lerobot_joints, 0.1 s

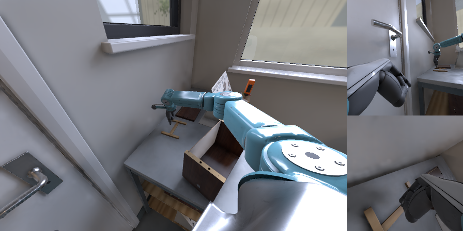R joints 84 53 -83 69 60 -75 70, 588 -454 816, -22 15 -96, 61 -75 -25, 0, tips 21 44 80, 17 47 124, 6 44 74. L joints -9 26 -5 125 84 -38 -21, 393 105 847, 14 -81 -58, -83 22 -51, 0, tips 21 -44 80, 18 -47 124, 6 -44 74. Torso joints 241. Base. Head -44 37. Camera 158 -61 1310, 58 -56 -59, -70 -72 0
{"right_j1.pos": 83.9, "right_j2.pos": 52.5, "right_j3.pos": -83.3, "right_j4.pos": 68.5, "right_j5.pos": 60.3, "right_j6.pos": -75.5, "right_j7.pos": 69.6, "right_grip.pos": 0, "right_thumb_x.pos": 21.0, "right_thumb_y.pos": 43.8, "right_thumb_z.pos": 80.3, "right_index_x.pos": 17.4, "right_index_y.pos": 46.7, "right_index_z.pos": 124.2, "right_middle_x.pos": 6.4, "right_middle_y.pos": 43.9, "right_middle_z.pos": 73.9, "left_j1.pos": -9.4, "left_j2.pos": 25.9, "left_j3.pos": -4.6, "left_j4.pos": 124.9, "left_j5.pos": 84.4, "left_j6.pos": -38.4, "left_j7.pos": -20.8, "left_grip.pos": 0, "left_thumb_x.pos": 20.8, "left_thumb_y.pos": -44.0, "left_thumb_z.pos": 80.2, "left_index_x.pos": 17.7, "left_index_y.pos": -47.4, "left_index_z.pos": 124.5, "left_middle_x.pos": 6.3, "left_middle_y.pos": -43.6, "left_middle_z.pos": 74.4, "t1.pos": 241.0, "forward.pos": 0.0, "left.pos": 0.0, "turn_left.pos": 0.0, "pan.pos": -44.3, "tilt.pos": 36.5}

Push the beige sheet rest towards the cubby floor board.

{"right_j1.pos": 83.9, "right_j2.pos": 53.0, "right_j3.pos": -86.6, "right_j4.pos": 69.0, "right_j5.pos": 61.0, "right_j6.pos": -72.6, "right_j7.pos": 71.2, "right_grip.pos": 0, "right_thumb_x.pos": 20.6, "right_thumb_y.pos": 43.9, "right_thumb_z.pos": 79.9, "right_index_x.pos": 16.8, "right_index_y.pos": 47.9, "right_index_z.pos": 124.9, "right_middle_x.pos": 6.4, "right_middle_y.pos": 43.9, "right_middle_z.pos": 73.8, "left_j1.pos": -9.4, "left_j2.pos": 26.0, "left_j3.pos": -4.5, "left_j4.pos": 125.2, "left_j5.pos": 84.2, "left_j6.pos": -38.4, "left_j7.pos": -20.4, "left_grip.pos": 0, "left_thumb_x.pos": 20.7, "left_thumb_y.pos": -44.1, "left_thumb_z.pos": 80.3, "left_index_x.pos": 16.8, "left_index_y.pos": -48.2, "left_index_z.pos": 125.0, "left_middle_x.pos": 6.2, "left_middle_y.pos": -43.8, "left_middle_z.pos": 74.4, "t1.pos": 239.5, "forward.pos": -0.1, "left.pos": 0.0, "turn_left.pos": 0.0, "pan.pos": -44.1, "tilt.pos": 36.6}
